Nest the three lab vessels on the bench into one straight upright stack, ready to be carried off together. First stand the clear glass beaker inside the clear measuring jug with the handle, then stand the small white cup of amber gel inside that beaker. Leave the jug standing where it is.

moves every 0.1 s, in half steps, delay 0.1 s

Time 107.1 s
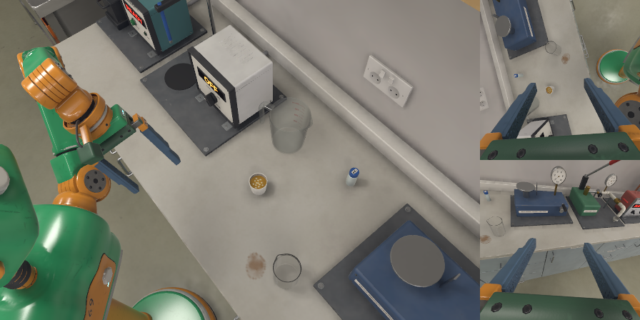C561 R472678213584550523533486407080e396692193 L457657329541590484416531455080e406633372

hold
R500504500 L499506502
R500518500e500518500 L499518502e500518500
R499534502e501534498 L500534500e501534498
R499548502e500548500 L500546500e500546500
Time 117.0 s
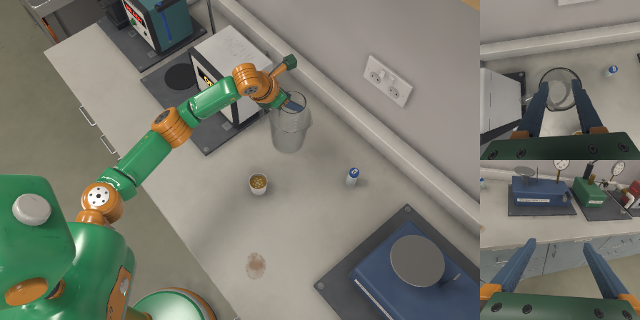C561 R472700214584550523533486407080e396714193 L524713410547581534559500419038e452687374

L507552550
L500578523502494501500
L497594507
L496596500
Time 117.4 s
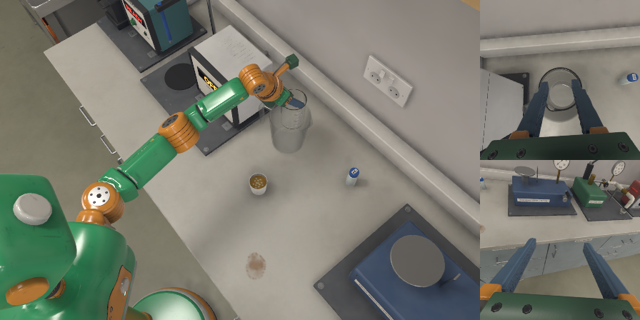C561 R472700214583550523533486407080e396714193 L525724419545581537564500423038e456687371

L496590499
L496584499
L497568497
L495550496
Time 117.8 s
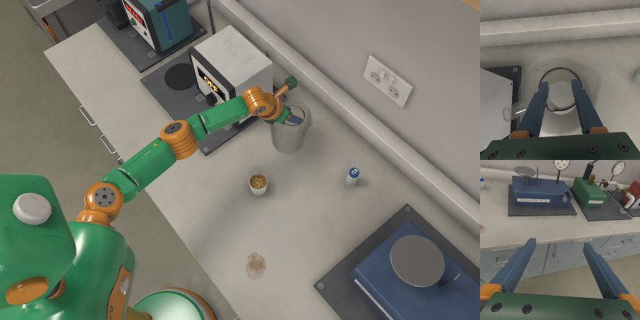C561 R472700214583550523533486407080e396714193 L525745419545581538564500423038e454696372

L495536496
L497528497
L496518499
hold
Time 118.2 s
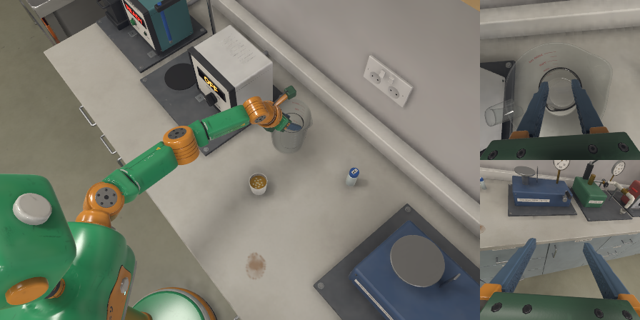C561 R472700214584550522533486407080e396714193 L525753419545581538564500423038e455699370

hold
hold
L498502499498500499490
hold
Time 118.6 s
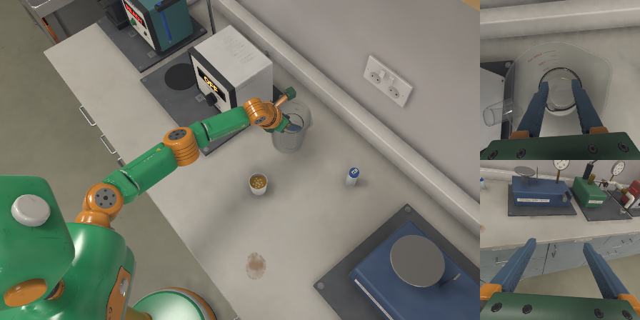C561 R472700213584550523533486407080e396714193 L525753419545581538564501423038e455699370

L498502499498500499496
hold
L496486499500500500500
L494460498
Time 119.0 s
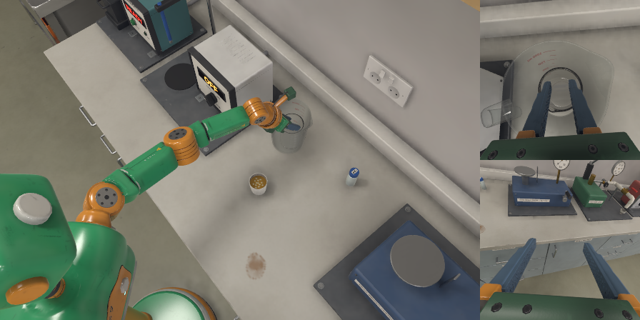C561 R472700214583550522533486407080e396714193 L525753419545581537564500423029e455700370

L493434495
L491418495
L491416496
L493430497
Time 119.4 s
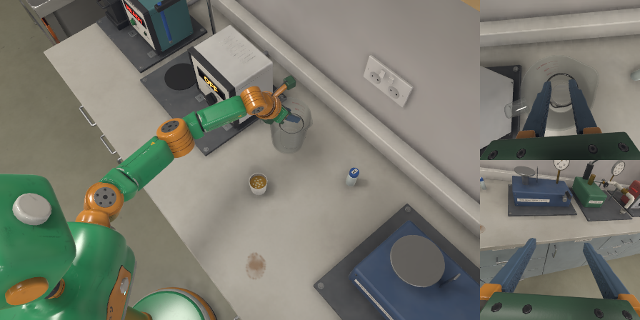C561 R472700214584550522533486407080e396714193 L525740418545581537564500423029e452696373

L495452496
L497476497
L498492499
hold
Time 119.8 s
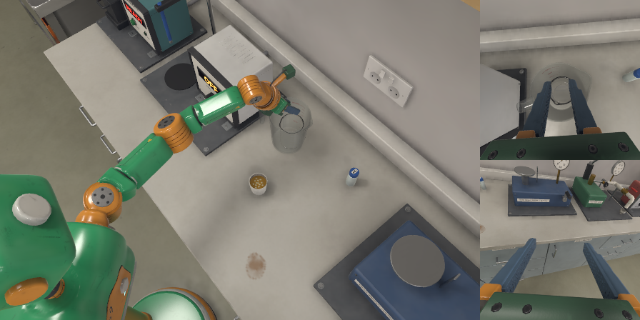C561 R472700214584550522533486407080e396714193 L524731418545581537564500423029e452692374

hold
hold
hold
L497498497
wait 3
L488500476500506500536
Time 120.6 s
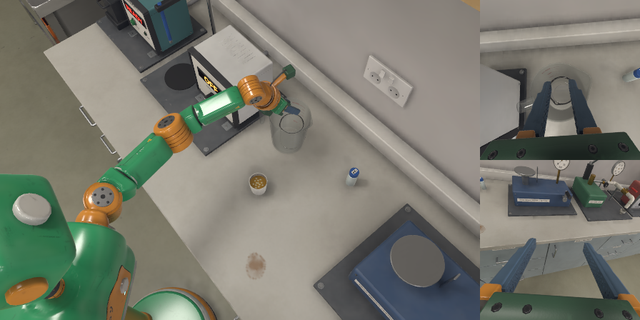C561 R472700214584550522533486407080e396714193 L524731418545581537564500423029e452692374

L477500453500510500500
L461504432502516501500
L454510419500522500500
L448520412500524500500
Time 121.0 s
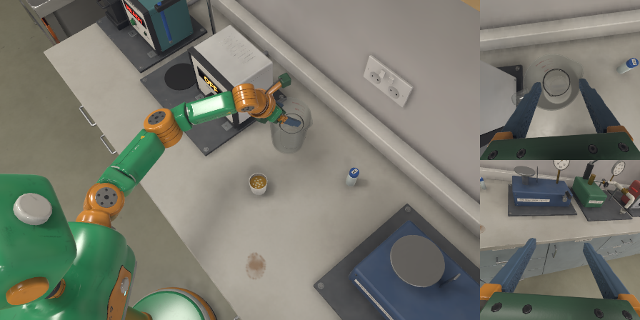C561 R472700214583550522533486407080e396714193 L521731410548580535559500419065e443693379

L445530413497524501500
L440540420497524503500
L440546426497524503500
L438552432497524501500
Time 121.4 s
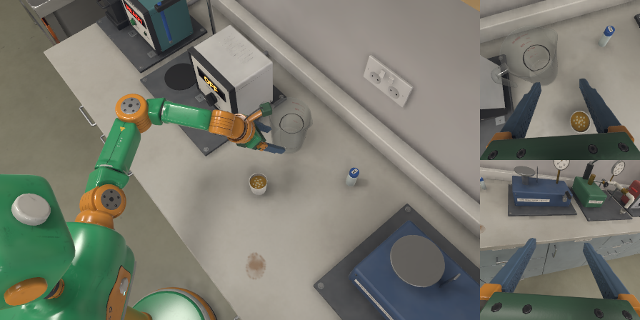C561 R472700214584550522533486407080e396714193 L512736394553580528546501411065e428684384

L440556437497524501500
L450564445497520501500
L466566455499516502500
L485558473499510502500
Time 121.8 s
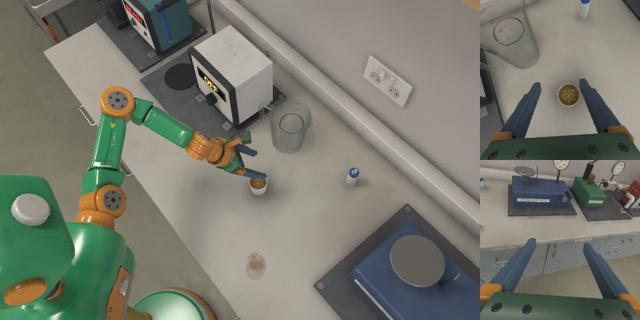C561 R472700214584550522533486407080e396714193 L499748379557580518529500404065e422678384

L500544489
L503524499
R498500499 L500508500500502500500
L496500499
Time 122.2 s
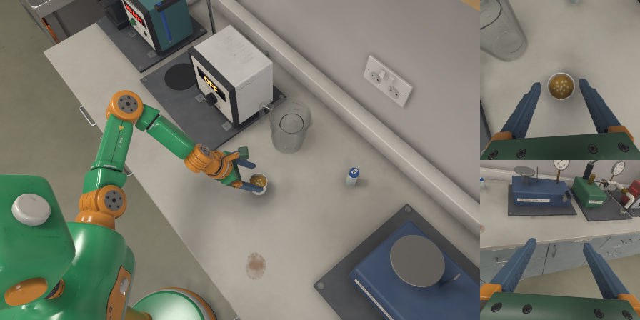C561 R472700214583550523533486407080e396714193 L498758376557581515525500403065e425682384

hold
L498500499
L506510502
L512520502
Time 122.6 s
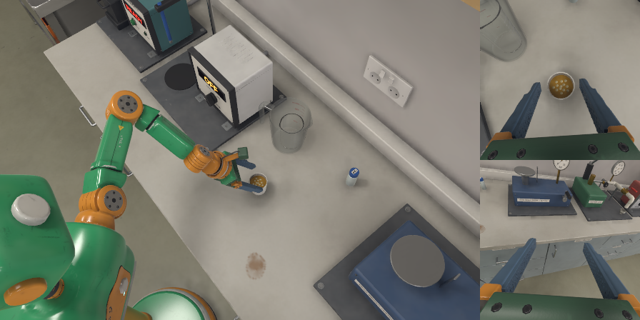C561 R472700213584550523533486407080e396714193 L498758375557581515524500403065e425682384

L510522502
L504518500
L498510499
hold
